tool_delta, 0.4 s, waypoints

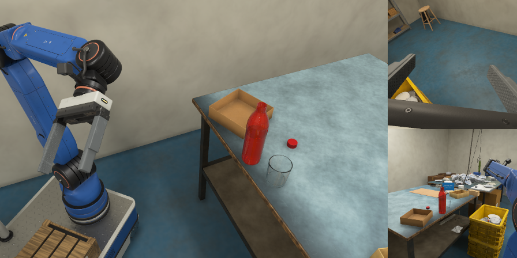R -270 490 411, -14 39 -91, -84 43 32, 128. Camera 856, 1 68 74, 100 -1 0

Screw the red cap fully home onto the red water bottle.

R490490489
